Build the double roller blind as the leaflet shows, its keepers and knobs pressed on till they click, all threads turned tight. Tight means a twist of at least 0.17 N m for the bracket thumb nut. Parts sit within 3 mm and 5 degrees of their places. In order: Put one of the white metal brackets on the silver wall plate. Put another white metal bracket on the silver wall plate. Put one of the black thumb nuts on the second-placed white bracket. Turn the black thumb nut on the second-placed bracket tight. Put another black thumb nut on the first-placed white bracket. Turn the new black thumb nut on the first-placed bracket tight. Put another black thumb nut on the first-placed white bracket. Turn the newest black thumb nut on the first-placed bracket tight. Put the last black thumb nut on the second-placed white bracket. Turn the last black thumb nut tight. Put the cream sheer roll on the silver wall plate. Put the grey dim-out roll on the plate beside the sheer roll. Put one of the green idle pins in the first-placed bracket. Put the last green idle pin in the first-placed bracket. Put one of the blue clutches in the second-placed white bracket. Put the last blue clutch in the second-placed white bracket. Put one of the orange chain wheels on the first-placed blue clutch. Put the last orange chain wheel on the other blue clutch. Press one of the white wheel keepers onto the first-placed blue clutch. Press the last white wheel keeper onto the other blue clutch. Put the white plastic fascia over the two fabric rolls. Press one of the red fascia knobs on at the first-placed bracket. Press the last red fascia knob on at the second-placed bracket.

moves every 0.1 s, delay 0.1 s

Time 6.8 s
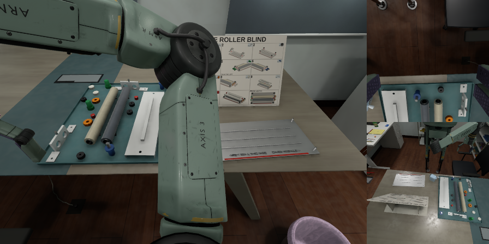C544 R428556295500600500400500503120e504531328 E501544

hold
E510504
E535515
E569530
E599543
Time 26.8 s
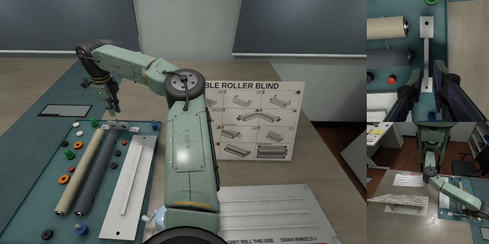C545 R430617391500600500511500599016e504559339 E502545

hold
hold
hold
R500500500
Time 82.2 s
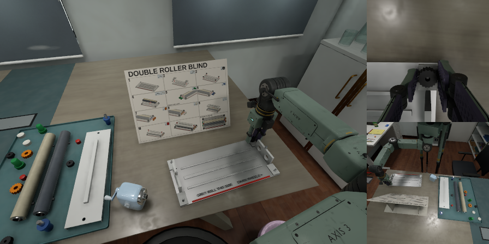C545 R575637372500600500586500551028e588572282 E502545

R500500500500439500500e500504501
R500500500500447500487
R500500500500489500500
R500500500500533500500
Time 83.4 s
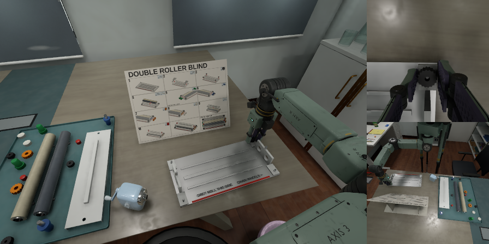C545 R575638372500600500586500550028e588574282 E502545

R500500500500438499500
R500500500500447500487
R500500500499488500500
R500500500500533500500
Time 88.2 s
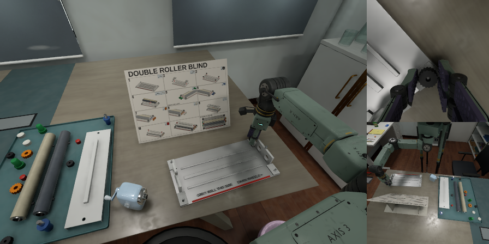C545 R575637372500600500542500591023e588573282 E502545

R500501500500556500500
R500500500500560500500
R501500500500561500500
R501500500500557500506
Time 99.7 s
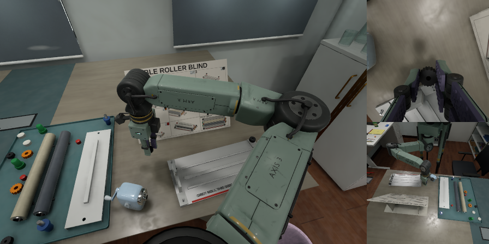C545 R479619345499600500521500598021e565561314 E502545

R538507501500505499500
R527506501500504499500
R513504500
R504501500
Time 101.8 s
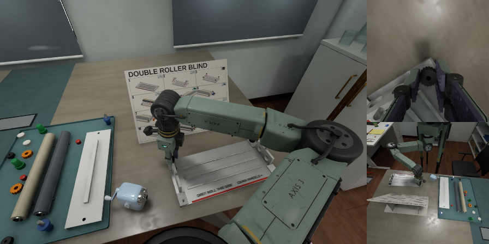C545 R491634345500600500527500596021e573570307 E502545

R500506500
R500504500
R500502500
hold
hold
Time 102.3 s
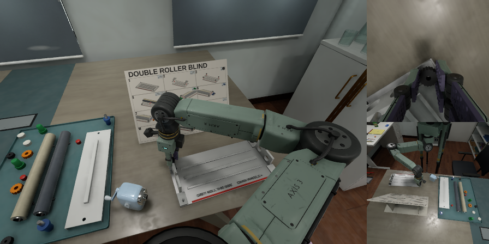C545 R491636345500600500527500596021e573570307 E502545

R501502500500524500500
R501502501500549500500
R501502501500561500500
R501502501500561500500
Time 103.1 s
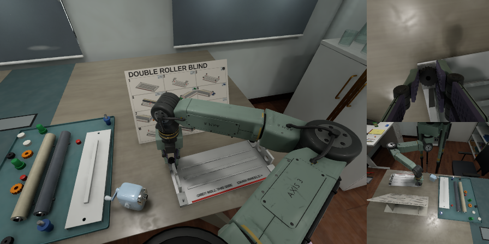C545 R492636345500600500599500513027e573570307 E502545

R500500500500444500500
R500500500500439500500
R500500500500438500500e500504500
R500500500500448500487
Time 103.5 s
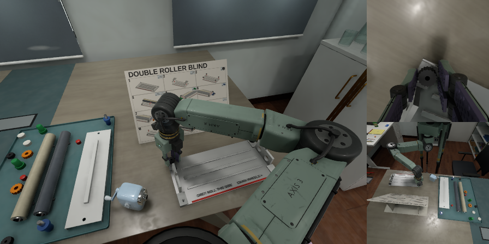C545 R492636345500600500556500583028e573570307 E502545

R500500500500489500500
R500500500500534500500
R500500501500556500500
R500500501500561500500
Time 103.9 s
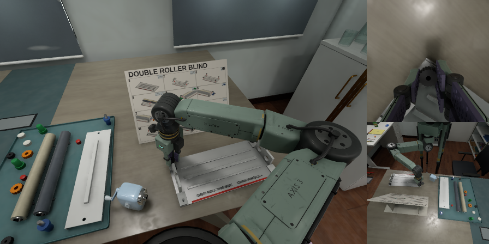C545 R491636345500600500574500567022e573570307 E502545

R500500501500560500500e500499500
R501500500500552500510
R501500500500512500507
R501500500500467500500
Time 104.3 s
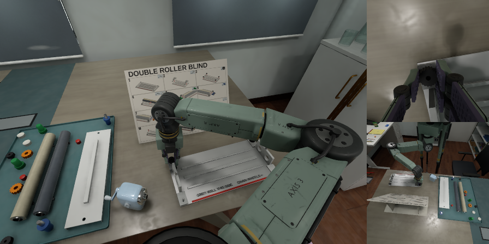C545 R492636345500600500599500513026e573569307 E502545

R500500500500444500500e499505501
R500500500500441500500
R500500500500439500500
R500500500500448500487
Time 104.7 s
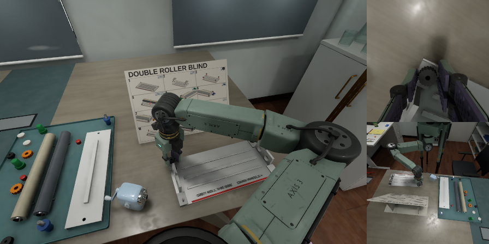C545 R492636345500600500556500583029e574570307 E502545

R500500500500488500500
R500500500500532500500
R500500500500556500500e500500500
R500500500500562500500
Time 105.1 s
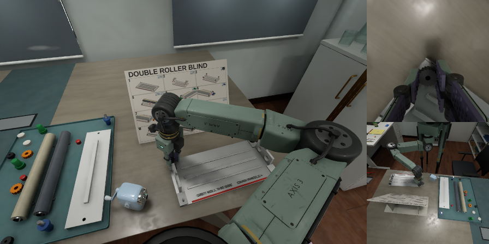C545 R492636345500600500574500568022e573570307 E502545

R500500500500562500500
R500500500500552500510
R500500500500512500506
R500500500500466500500e499504501
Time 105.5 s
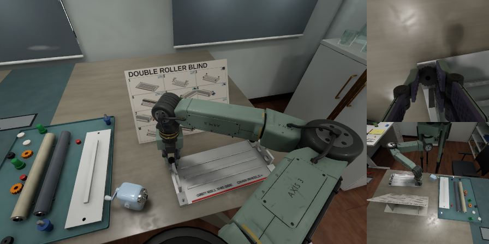C545 R492636345500600500599500513027e573569307 E502545

R500500500500444500500
R500500500500439500500
R500500500500439500500
R500500500500447500488
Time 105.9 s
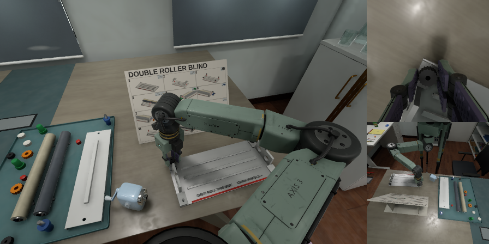C545 R492636345500600500556500583028e573570307 E502545

R500500500500488500500
R500500500500534500500e500502500
R500500500500557500500
R500500500500560500500
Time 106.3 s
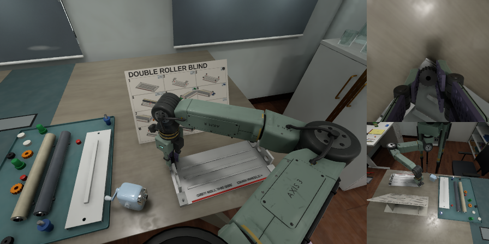C545 R491636345500600500574500567022e573570307 E502545

R500500500500561500500
R501500500500553500510
R501500500500511500506
R501500500500468499500e501503500
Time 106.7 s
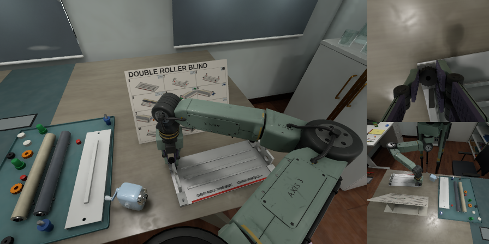C545 R492636345500600500599500514027e574569307 E502545

R500500500500445500500
R499500500500440500500
R500500500500439500500
R500500500500448500487
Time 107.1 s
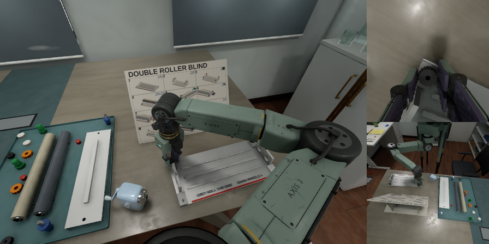C545 R492636345500600500556500583028e573570307 E502545

R500500500500488500500
R500500500500533500500e500501500
R500500500500556500500
R500500501500561500500
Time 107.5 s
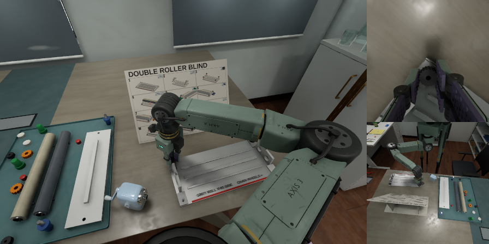C545 R492636345500600500574500568022e573570307 E502545

R500500501500562500500e500498500
R500500501500553500510
R501500500500511500507
R501500500500466500500
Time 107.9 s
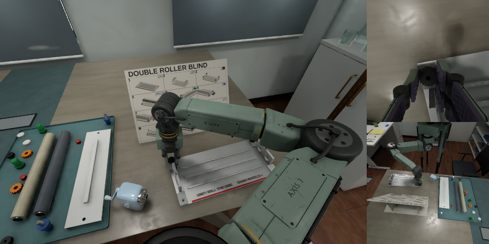C545 R492636345500600500599500513028e573569307 E502545

R500500500500444500500
R500500500500440500500e501505500
R500500500500439500500
R500500500500447500487
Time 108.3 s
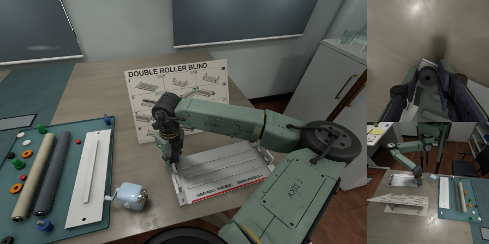C545 R492637345500600499555501583029e573571307 E502545

R500500500501489500500
R500500500501532500500
R500500500500556500500
R500500500500561500500e500500500
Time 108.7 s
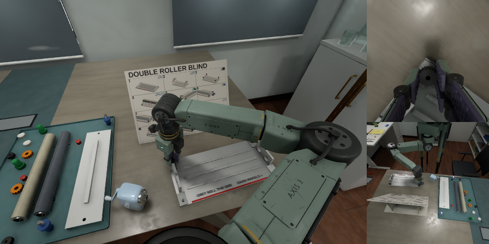C545 R492637345500600500574500567022e573570307 E502545

R500500500500560500500
R500500500500552500510
R500500500500511500507
R500500500500467500500
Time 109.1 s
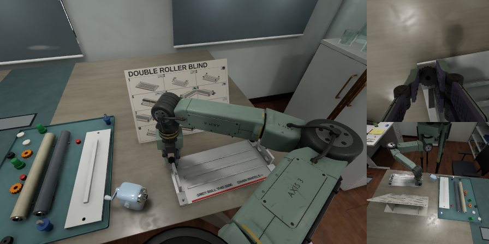C545 R492636345500600500599500513026e573569307 E502545

R500500500500444500500
R500500500500440500500e499505501
R500500500500440500500
R500500500500443500500
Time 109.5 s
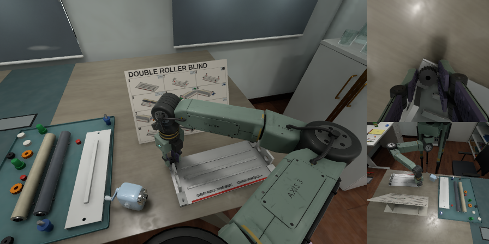C545 R491637345500600500556500583029e573571307 E502545

R500500500500464500500
R500500500500487500500
hold
hold
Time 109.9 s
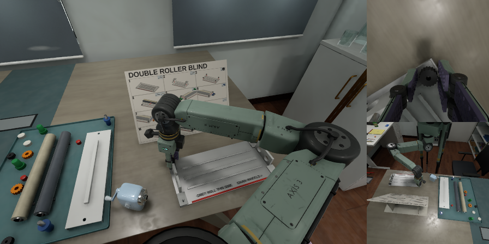C545 R492637345500600500526500596029e574571307 E502545

R500500500500525500487
R500500500500550500500
R500500500500561500500e500501500
R500500500500560500500
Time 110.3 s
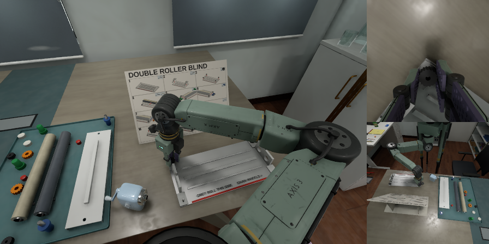C545 R492637345500600500574500567022e573570307 E502545

R500500500500561500500
R500500500500552500506
R500500500500512500500
R500500500500469500500
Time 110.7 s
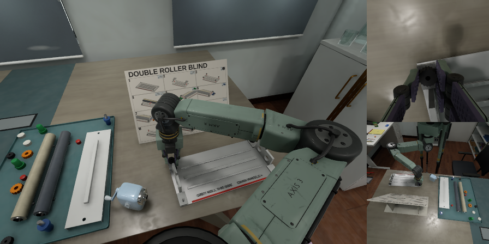C545 R492636345500600500599500513027e573569307 E502545

R500500500500460500500
R500500500500472500500
R500500500500478500500
R500500500500480500500e500503500
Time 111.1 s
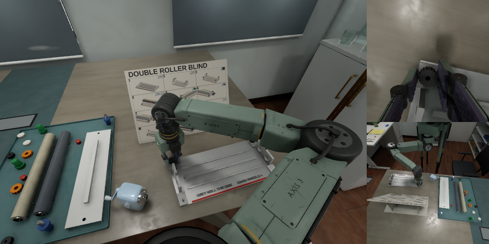C545 R492636345500600500583500556028e573569307 E502545

R500500500500480500500
R500500500500477500500
R500500500500464500500
R500500500500458500487
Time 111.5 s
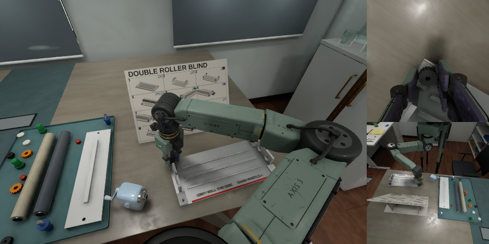C545 R492636345500600500555500584028e573570307 E502545

R500500500500490500500
R500500500500533500500e499503501
R500500500500556500500
R500500500500560500500
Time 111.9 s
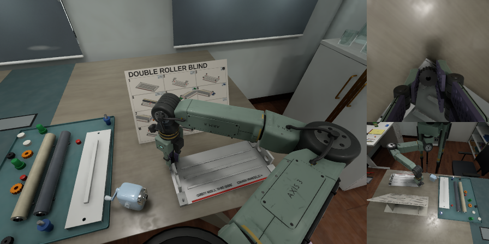C545 R491637345500600500575500566022e573571307 E502545

R501500500500560500500
R501500500500553500510
R501500500500510500506
R500500500500468500500
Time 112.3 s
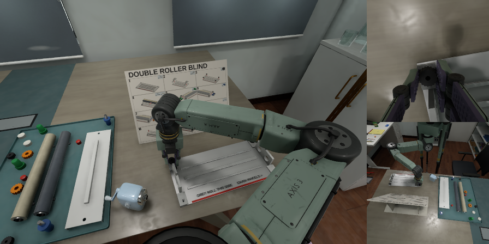C545 R492637345500600500599500513028e573570307 E502545

R500500500500445500500
R500500500500439500500e500505500
R500500500500440500500
R500500500500447500487
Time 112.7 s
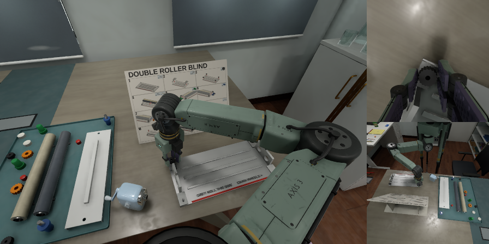C545 R492636345500600500557500582028e574571307 E502545

R500500500500487500500
R500500500500533500500
R500500500500556500500
R500500500500561500500e500499500
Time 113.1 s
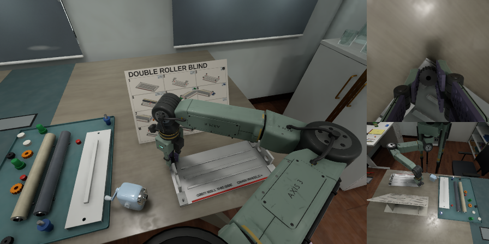C545 R492636345500600500574500568022e574570307 E502545

R500500500500562500500
R501500500500552500510
R501500500500512500507
R501500500500467499500
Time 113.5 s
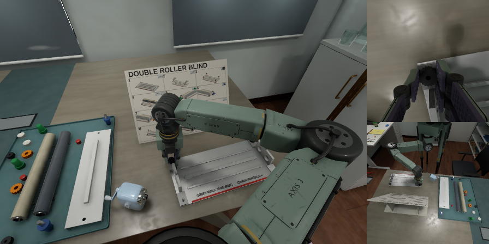C545 R492636345500600500599500513027e574569306 E502545

R500500500500444499500e500505501
R499500500500439500500
R499500500499439500500
R500500501500447500487
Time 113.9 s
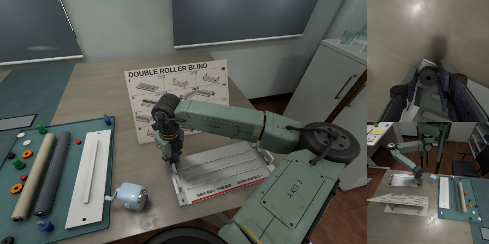C545 R491637345500600500556500583029e573571307 E502545

R500500500500489500500
R500500500500534500500
R500500500500556500500
R500500500500561500500e500501500
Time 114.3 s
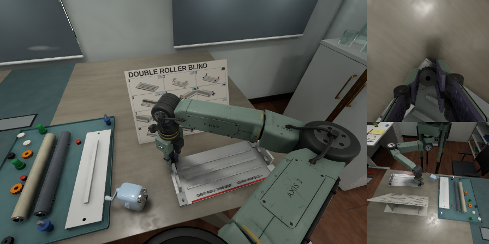C545 R492637345500600500574500568022e573570307 E502545

R500500500500562500500
R500500500500556500510
R500500500500528500507
R501500500500498500500
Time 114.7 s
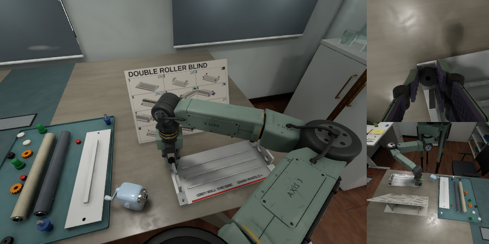C545 R491636345500600500600500503029e573569307 E502545

R500500500500483500500
R500500500500479500500
R500500500500479500500
R500500500500477500500
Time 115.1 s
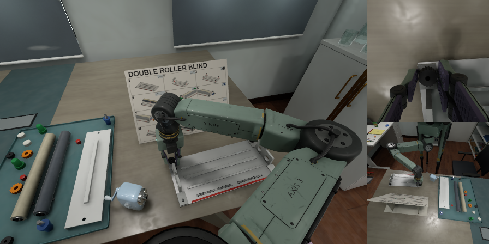C545 R492636345500600500595500531029e573569307 E502545

R500500500500464500500
R500500500500449500500
R500500500500441500500e500504500
R500500500500447500487
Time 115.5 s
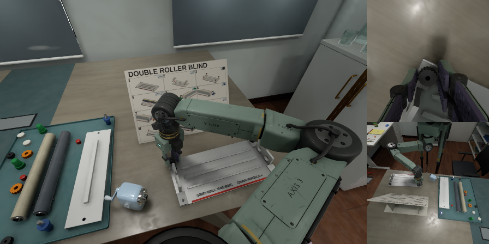C545 R492636345500600500556500583029e573570307 E502545

R500500500500489500500
R500500500500533500500
R500500500500556500500e499500501
R500500499500560500500
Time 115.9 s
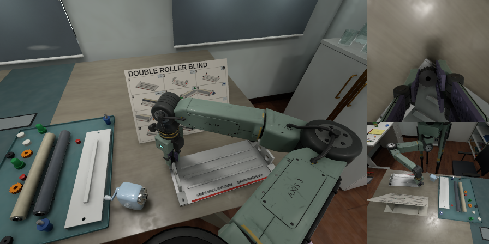C545 R492636345500600500574500567022e573570307 E502545

R500500499500561500500
R500500499500552500510
R501500500500511500506
R501500500500467500500
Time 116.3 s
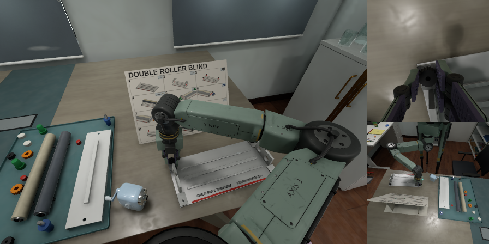C545 R492637345500600500599500513026e573570307 E502545

R500500500500444500500e500504500
R500500500500439500500
R500500500500438500500
R500500500500447500487
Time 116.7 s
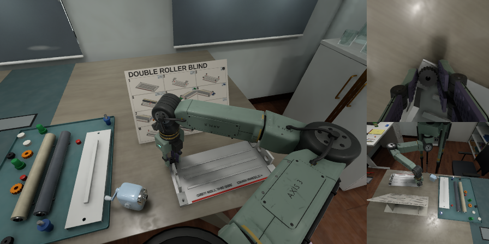C545 R492637345500600500556500583028e574571306 E502545

R500500500500488500500
R500500500500533500500e500501500
R500500501500556500500
R500500501500561500500
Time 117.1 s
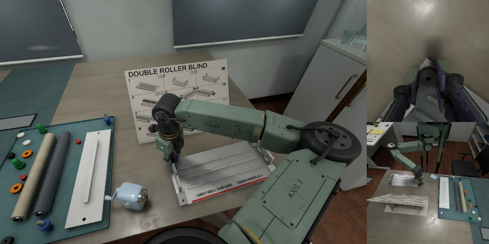C545 R491636345500600500574500568022e574570307 E502545

R500500501500562500500
R501500500500552500510
R501500500500511499506e501502500
R501500500500467499500
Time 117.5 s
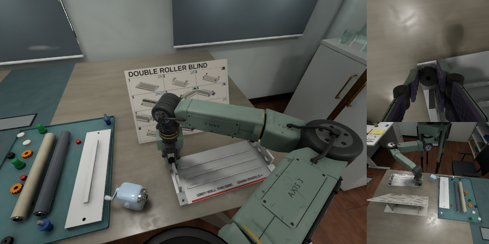C545 R492636345500600500599500513027e573570307 E502545

R499500500500444500500
R499500500500440500500
R500500500500439500500
R500500500500443500500
